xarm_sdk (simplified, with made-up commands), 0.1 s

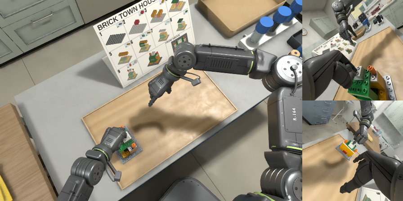R 506 -222 997, 0 0 -100, 19 98 0, 52, tips 13 -5 104, 13 83 105, 6 36 62, -8 34 55, -18 33 50. L 505 -33 961, 3 -33 -94, -32 89 -32, 0, tips 17 -37 67, 14 -42 105, 5 -37 62, -8 -34 55, -19 -32 50. Base. Camera 323 29 1733, 25 -28 -93, -73 -68 1
right.set_servo_cartesian([505.8, -221.5, 997.1, -179.9, 0.2, 169.1])
right.set_gripper_position(547)
right.move_thumb(12.8, -4.8, 104.5)
right.move_index(12.6, 83.3, 105.0)
right.move_middle(5.6, 36.1, 62.1)
right.move_ring(-8.2, 33.7, 55.1)
right.move_little(-17.5, 33.2, 49.6)
left.set_servo_cartesian([505.0, -33.2, 960.8, -161.1, -4.5, -161.6])
left.set_gripper_position(0)
left.move_thumb(17.3, -36.8, 67.5)
left.move_index(14.4, -42.1, 105.2)
left.move_middle(5.0, -36.6, 62.3)
left.move_ring(-8.0, -33.8, 55.3)
left.move_little(-19.0, -32.4, 49.7)
base.move(0.0, 0.0, 0.0)

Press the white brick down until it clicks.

right.set_servo_cartesian([507.4, -221.7, 996.2, -179.9, 0.0, 169.1])
right.set_gripper_position(552)
right.move_thumb(12.9, -4.9, 104.4)
right.move_index(12.7, 83.3, 105.1)
right.move_middle(5.6, 36.1, 62.2)
right.move_ring(-8.2, 33.7, 55.0)
right.move_little(-17.3, 33.2, 49.8)
left.set_servo_cartesian([505.7, -33.3, 952.3, -162.0, -4.7, -161.6])
left.move_thumb(17.3, -36.9, 67.5)
left.move_index(14.3, -39.7, 104.4)
left.move_middle(5.0, -36.6, 62.2)
left.move_little(-19.0, -32.5, 49.7)
base.move(0.0, -0.1, 0.0)
